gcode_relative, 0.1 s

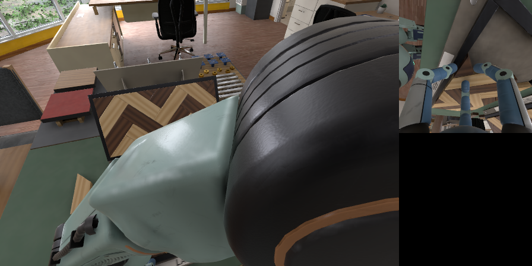R 202 281 41, 14 -23 -96, 99 1 14, 37, tips 0 -27 147, 23 13 147, -23 13 147. Base. Camera 57 188 601, 66 -19 -72, -27 -96 0

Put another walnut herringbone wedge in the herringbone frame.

G91 G1 X0.0 Y0.0 Z7.4 A0.0 B0.0 C0.0 S36.6
M100 (thumb) 0.0 1.5 -0.2
